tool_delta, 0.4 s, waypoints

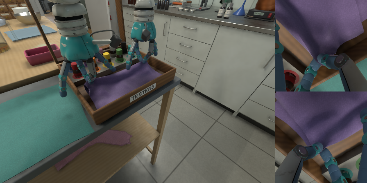R 20 210 417, 1 100 -4, -73 4 69, 0, tips 0 -5 124, 75 0 122, 0 7 124, -76 0 121. L -135 208 284, 2 100 -3, 73 -4 -68, 0, tips 0 2 121, 83 0 119, 0 -8 124, -76 0 122. Base. Head -29 41. Camera 1123, 0 66 75, 100 0 0

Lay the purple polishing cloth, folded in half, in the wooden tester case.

R497523506496499500500t500528478i500500500m500464467r500500500 L503477507504501500500t500478482i502500499m500534469r501500500
